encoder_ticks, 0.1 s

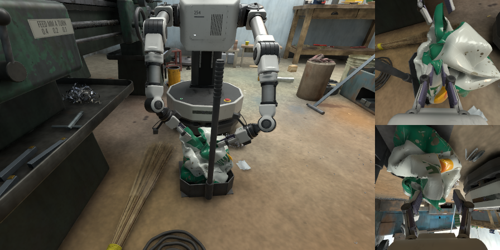R joints 86 -4 60 50 -52 -150, 552 -82 236, -24 60 -76, -93 -37 0, 70. L joints 73 2 40 65 -65 23, 598 91 217, -7 -82 -57, -96 21 -18, 17. Torso joints 222. Camera 1303 -1 733, -85 -8 -52, -10 100 0
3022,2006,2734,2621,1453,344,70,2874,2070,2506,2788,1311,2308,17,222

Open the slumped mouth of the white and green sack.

3023,2004,2732,2614,1454,354,30,2874,2069,2505,2786,1311,2308,0,222
